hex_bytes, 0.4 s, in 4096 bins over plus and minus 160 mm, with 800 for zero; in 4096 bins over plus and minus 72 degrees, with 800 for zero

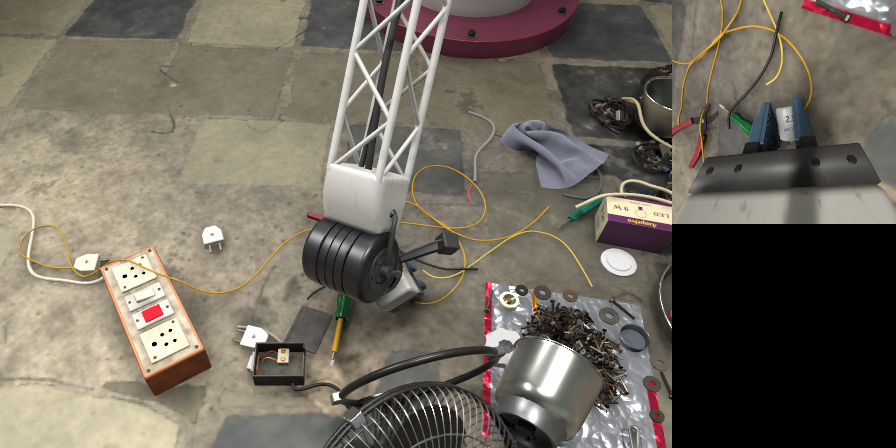R 106 711 492, 48 80 36, 40 17 -90, 22. Camera 746, 0 76 65, 100 1 0

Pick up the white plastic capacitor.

8307F47B9800800800D32
